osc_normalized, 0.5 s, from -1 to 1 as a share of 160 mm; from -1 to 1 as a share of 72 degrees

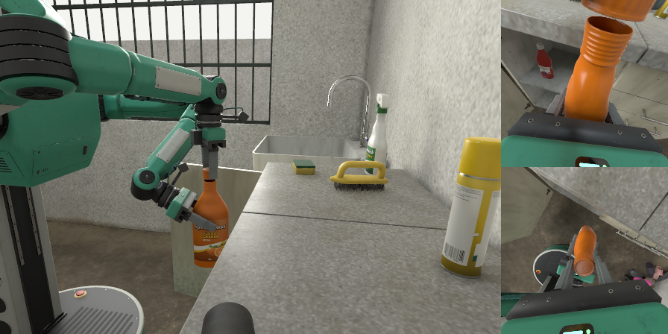R 593 -29 937, 0 0 -100, 62 -79 0, 39. L 599 -29 796, 86 13 -50, 15 -99 0, 61. Camera 831 -759 1155, -17 95 -26, 98 18 1

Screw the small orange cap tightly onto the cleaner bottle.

[-0.002, 0.001, -0.081, 0.000, 0.000, 0.000, 0.48, 0.000, 0.000, 0.000, 0.000, 0.000, 0.000, 0.07]
